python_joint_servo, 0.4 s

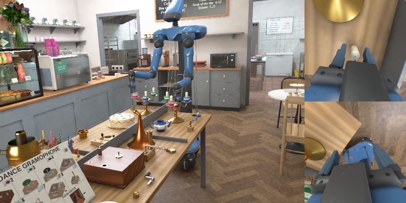R joints 0 15 90 0 -105 23, 525 -215 172, 0 0 -100, -38 -92 1, 94. L joints 16 -5 93 -1 -68 2, 461 327 67, 32 11 -94, 30 -95 0, 48. Torso joints 785. Base. Camera 2258 1885 709, -68 -70 -23, -71 70 -5
right.servo_j([-0.003, 0.261, 1.575, -0.004, -1.840, 0.393])
right.gripper.move(0.094)
left.servo_j([0.277, -0.089, 1.626, -0.016, -1.187, 0.035])
left.gripper.move(0.048)
torso.move(0.785)
base.move(0.000, 0.000, 0.000)

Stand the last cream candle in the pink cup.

left.gripper.move(0.018)
